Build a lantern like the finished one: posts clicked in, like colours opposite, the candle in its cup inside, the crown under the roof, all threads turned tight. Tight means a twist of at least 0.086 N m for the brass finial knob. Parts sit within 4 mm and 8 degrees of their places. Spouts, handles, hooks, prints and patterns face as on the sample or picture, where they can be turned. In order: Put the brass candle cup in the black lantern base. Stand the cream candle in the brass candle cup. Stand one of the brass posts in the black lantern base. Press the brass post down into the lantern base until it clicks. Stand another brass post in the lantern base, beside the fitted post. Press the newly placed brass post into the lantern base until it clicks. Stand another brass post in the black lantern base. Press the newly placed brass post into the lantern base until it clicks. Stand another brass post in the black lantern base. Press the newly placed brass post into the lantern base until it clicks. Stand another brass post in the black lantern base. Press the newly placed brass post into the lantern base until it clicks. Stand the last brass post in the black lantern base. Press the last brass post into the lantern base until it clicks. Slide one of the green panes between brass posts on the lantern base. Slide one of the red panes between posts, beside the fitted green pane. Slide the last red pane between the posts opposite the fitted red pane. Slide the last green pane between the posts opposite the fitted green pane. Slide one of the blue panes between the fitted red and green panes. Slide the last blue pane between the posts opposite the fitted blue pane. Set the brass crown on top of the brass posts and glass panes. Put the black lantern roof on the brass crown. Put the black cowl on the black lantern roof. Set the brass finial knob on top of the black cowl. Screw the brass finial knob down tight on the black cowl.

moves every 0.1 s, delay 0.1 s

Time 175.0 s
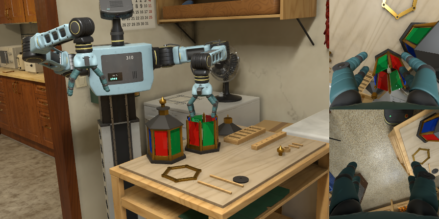C514 R427560588500600500595500532112t519434631i519566631m481566631r481434631e368525633 L532602636500600501403500526070t519544631i519457631m481456631r481544631e562544706

L453516433498503500500
L455523435498503500500
L458533440498503500500
L466545451
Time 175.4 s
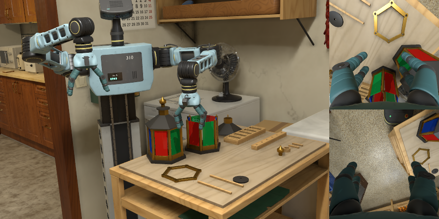C514 R427560588500600500595500532112t519434631i519566631m481566631r481434631e368525633 L516608610500600502405500530071t519544631i519456631m481456631r481544631e541548678

L474555463498502500500
L484562478
L492564489
L498554496
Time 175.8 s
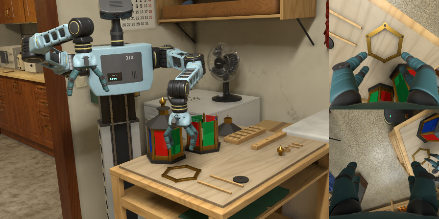C514 R427560588500600500595500532112t519434631i519566631m481566631r481434631e368525633 L508626597500600501405500532071t519544631i519456631m481456631r481544631e525558670

L500540500
L501523502
L501511502
hold
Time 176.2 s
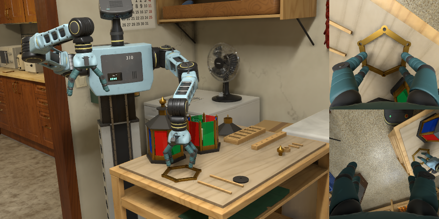C514 R427560588500600500595500532112t519434631i519566631m481566631r481434631e368525633 L507639596500600501405500532071t519544631i519456631m481456631r481544631e522563669

hold
hold
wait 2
L501499503
L502499503
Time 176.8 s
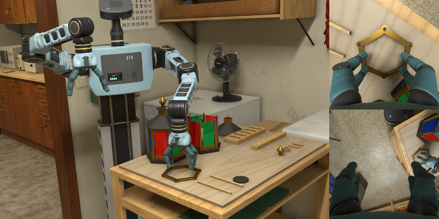C514 R427560588500600500595500532112t519434631i519566631m481566631r481434631e368525633 L507640596500600500405500532071t519544631i519456631m481456631r481544631e522564669

hold
hold
hold
L500508503
L499516504500500501500
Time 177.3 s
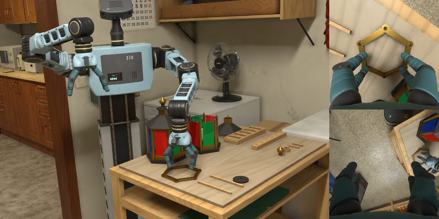C514 R427560588500600500595500532112t519434631i519566631m481566631r481434631e368525633 L508640596500600500405500532071t519544631i519456631m481456631r481544631e522564669

L499520504
L499518503
L500513503
L500509502
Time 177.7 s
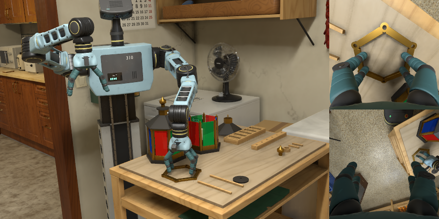C514 R427560588500600500595500532112t519434631i519566631m481566631r481434631e368525633 L508646597500600500405499532071t519544631i519456631m481456631r481544631e519568669

hold
hold
hold
L501502502
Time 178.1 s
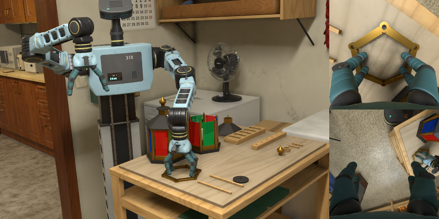C514 R427560589500600500595500532112t519434631i519566631m481566631r481434631e368525633 L507647597500600500405500532071t519544631i519456631m481456631r481544631e518568669

Lm500501500
hold
Lt500507500i500493500m500494500r500507500
L501503502t500508500i500492500m500493500r500508500
Lt500509500i500491500m500492500r500508500
L501502502t500505500i500490499m500492499r500506500
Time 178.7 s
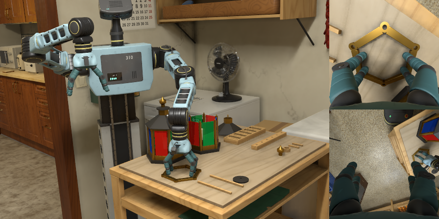C514 R427560589500600500595500532112t519434631i519566631m481566631r481434631e368525633 L507647597500600500405500532077t519548631i519455631m481455631r481548631e518568669

Li500489499m500491499r500506500
Li500488499m500490499
Lm500489499
Lt499506499i500487498m500488499r500507499
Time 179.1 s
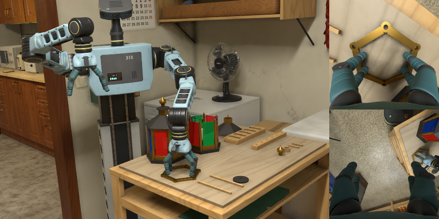C514 R427560589500600500595500532112t519434631i519566631m481566631r481434631e368525633 L507647597500600500405500532077t518548632i519454632m481454632r481547632e518568669

L502501502i500486498m500488499r500508499
L502499502i500485498m500487498
L502497502t500507499m500486498r500509499
L502493502i500484497r500510498
L501488502t500509498i500484497m500486497
L500481502i500483497m500485497r500512498
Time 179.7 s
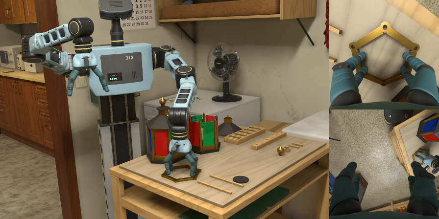C514 R427560588500600500595500532112t519434631i519566631m481566631r481434631e368525633 L508646597500600500405500532077t518547632i519453632m481453632r481546632e520567669

L500468503t500510498
L500451502t500511498i500483496m500485496r500514497
L500436502t500512498i500482496
L500425502m500484496r500515497
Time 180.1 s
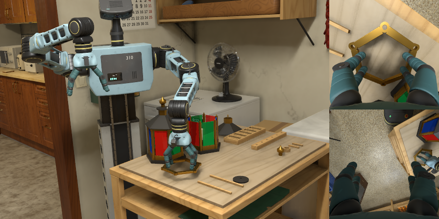C514 R427560588500600500595500532112t519434631i519566631m481566631r481434631e368525633 L507635597500600500405500532077t518547632i519453632m481452632r481546632e526560670

L502420507t500513497i500481495r500516496
L505418514t500514497m500483496e520459508
L511426528500499500500i500480495r500517496e532460518
L518438544500498500500t500515498i500479495m500482496r500518497e543468528
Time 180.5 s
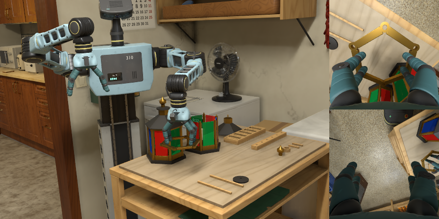C514 R427560588500600500595500532112t519434631i519566631m481566631r481434631e368525633 L508609599500600499405500532077t518547631i519453632m481453631r481546631e534547674

L525455560501497500500t501515497i500479494r500518496e553478542
L530472570501497500500t501516497i500478494m500481496r500519496e555486551
L532485576501497500500i500477494e553494558
L532493578502497500500t500516497m500480495r500520496
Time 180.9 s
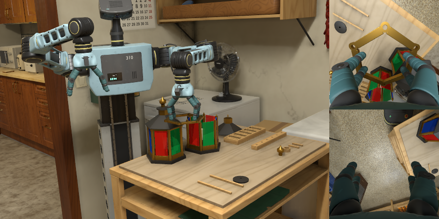C514 R427560588500600500595500532112t519434631i519566631m481566631r481434631e368525633 L514595615500600499404501530077t519547631i519454631m481453631r481547631e548541685

L532496579502496500500t500517497i500476494m500479495
L532497579t500517496i500475493r500521495
L532499579502496500500t500518496m500478495r500521495
L532502579i500474493m500477495r500522495
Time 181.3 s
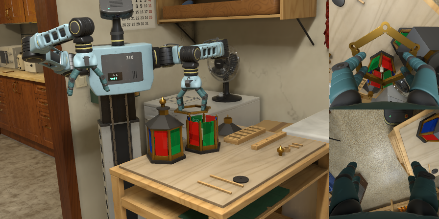C514 R427560588500600500595500532112t519434631i519566631m481566631r481434631e368525633 L526593644500600499403501526077t519548631i519454631m481453631r481547631e565542715

L528513571502497500500i500473492m500476494
L522529557501497500500t500519495i500472492r500523494
L515538539m500475493
L508537522t500520495i500471492r500524494
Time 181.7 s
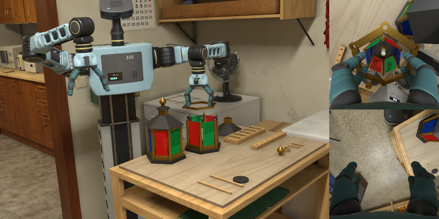C514 R427560589500600500595500532112t519434631i519566631m481566631r481434631e368525633 L534597664500600499403500523077t519548631i519454631m481453631r481547631e567546734

L503526510i500470492m500474493
L500514504501500500500i500469491m500473493r500525493
Lt500521495
Li500468490m500472492r500526493
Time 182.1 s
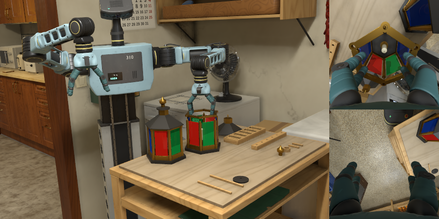C514 R427560588500600500595500532112t519434631i519566631m481566631r481434631e368525633 L536608670500600500402500522077t519548631i519454631m481453631r481547631e567549740

Lt501522494
Li500467490m500471492r500527493
Lt500523494i500466489r500527492
Lm500470491r500528492
L498499500i500465489m500469491
L498499499t500524494i500464489
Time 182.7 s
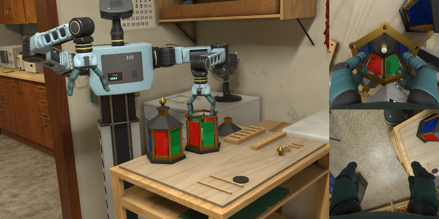C514 R427560588500600500595500532112t519434631i519566631m481566631r481434631e368525633 L536608670500600500402500522078t519548631i519454631m481453631r481547631e567549740

Li500464488m500468490r500529491
Lt501525493i500463488r500530491
Li500462487m500467489
Lt500526493
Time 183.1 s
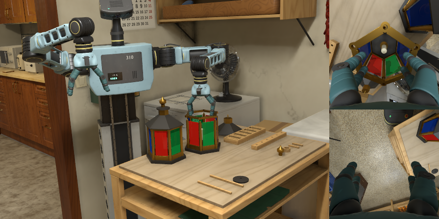C514 R427560588500600500595500532112t519434631i519566631m481566631r481434631e368525633 L535608669500600500402500522078t519548631i519454632m481453632r481547631e567549739

Li500461486m500466489r500531490
Lm500465488
L499500500t500527492i500460485r500532490
L499501500501500500500
L500502500t501528492i500459485m500464487r500533489
L500502501m500463487
L500503501i500459484r500534488
L499504501t500529491i500458483m500462486
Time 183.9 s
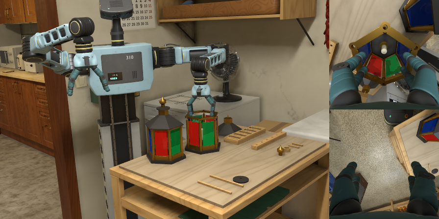C514 R427560588500600500595500532112t519434631i519566631m481566631r481434631e368525633 L536609669500600501402500522078t519548631i519454632m481453632r481547631e567549739

L499505501r500535488
L499506501t500530491m500461485
Li500457483r500536488
Lt500531490i500457482m500460484r500536487
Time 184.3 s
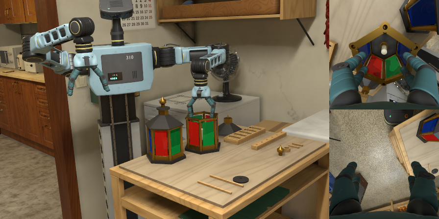C514 R427560588500600500595500532112t519434631i519566631m481566631r481434631e368525633 L536610669500600501402500522078t519548631i519454631m481453632r481547631e567550738

Li500456482r500537487
Lm500459484
Li500455481m500458483r500537486
Lt501532489r500538486
Lt500497499i500499499m500499499r500499499
Lt500491500i500508500m500508500r500492500
Lt500489500i500510500m500510500r500489500
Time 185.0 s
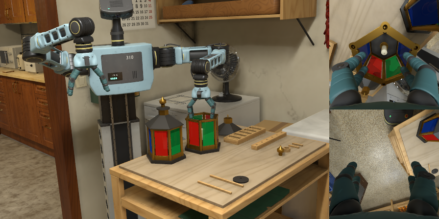C514 R427560588500600500595500532112t519434631i519566631m481566631r481434631e368525633 L536611669500600501402500522075t519545631i519454631m481454631r481546631e567550738

Lt500487500i500512500m500512500r500488500
Lt500493500i500510500m500510500r500490500
Lt500478496i500533492m500533492r500467492
Lt500495499i500507499m500507499r500493499
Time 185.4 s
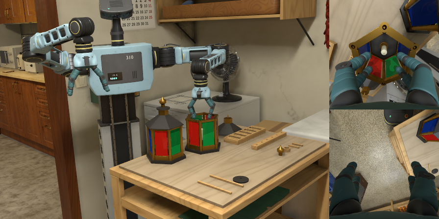C514 R427560588500600500595500532112t519434631i519566631m481566631r481434631e368525633 L536611669500600501402500522042t519530631i519472631m481471631r481528631e567550738

L499499501t500503500i500496500m500496500r500504500
Lt500509502
hold
Lm500497501
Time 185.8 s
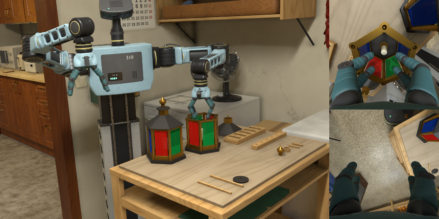C514 R427560588500600500595500532112t519434631i519566631m481566631r481434631e368525633 L535611669500600501402500522045t519531631i519470630m481470630r481530630e567550738

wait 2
L499498500
hold
L500497501
L500494501
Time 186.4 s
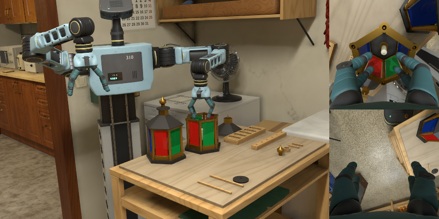C514 R427560588500600500595500532112t519434631i519566631m481566631r481434631e368525633 L535611669500600501402500522048t519532631i519468631m481468631r481532631e567550738

L500487502
L505480509
L515474522
L526478538500501500500
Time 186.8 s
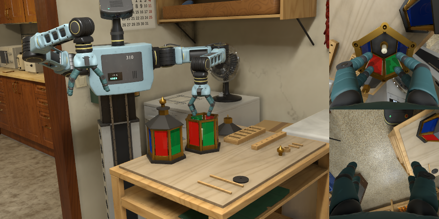C514 R427560588500600500595500532112t519434631i519566631m481566631r481434631e368525633 L536607670500600501402500522048t519532631i519468631m481468631r481532631e567549739

L536489552e483510566
L542500560500502500500e474516574
L546507564500502500500
L546509565500502500500
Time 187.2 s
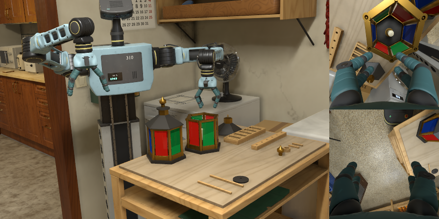C514 R427560589500600500595500532112t519434631i519566631m481566631r481434631e368525633 L546602684500600500403500523048t519532631i519468631m481468631r481532631e562552759

L546511566501502500500
L545512565501502499500
L545517564501502499500e456506544
L539526556500502499500e463505532
